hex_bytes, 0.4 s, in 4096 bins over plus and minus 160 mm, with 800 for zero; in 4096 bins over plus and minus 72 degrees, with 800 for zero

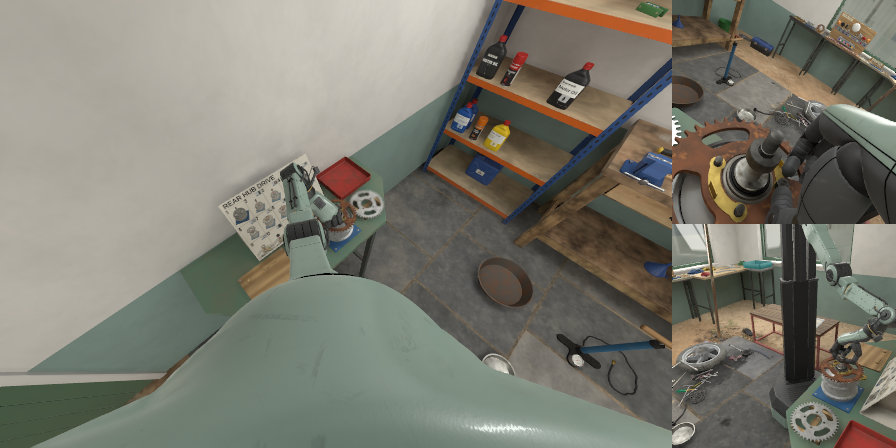R -18 836 539, 15 99 5, 74 -8 -67, 4, tips 23 39 129, 24 74 131, 8 52 90, -13 48 80. Base. Head -3 58. Camera 975, 0 85 53, 100 0 0

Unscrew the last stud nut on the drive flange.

800800800800800800FFF80183E80080E7B6801800800800800800800800800800800800
